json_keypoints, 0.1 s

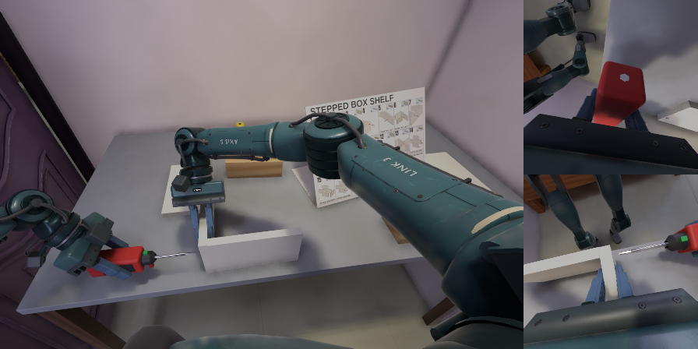R 458 -31 104, -54 13 -83, 24 97 0, 18. L 466 142 74, -23 -49 -84, 96 -25 -11, 42. Base. Head -22 42. Camera 107 -31 578, 69 -28 -67, -37 -93 0
{"right": {"points": [523.3, -46.5, 203.4, 454.0, -49.0, 103.7, 463.0, -12.3, 103.7]}, "left": {"points": [492.8, 201.7, 174.5, 495.2, 134.6, 70.4, 435.8, 150.2, 77.3]}, "base": [0.0, 0.0, 0.000], "head": [-0.382, 0.733]}

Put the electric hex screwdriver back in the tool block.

{"right": {"points": [522.4, -46.2, 203.4, 450.5, -59.3, 103.7, 464.7, -1.3, 103.7]}, "left": {"points": [495.2, 210.5, 179.5, 492.8, 144.5, 76.0, 443.1, 157.6, 81.7]}, "base": [-0.1, -0.1, 0.000]}
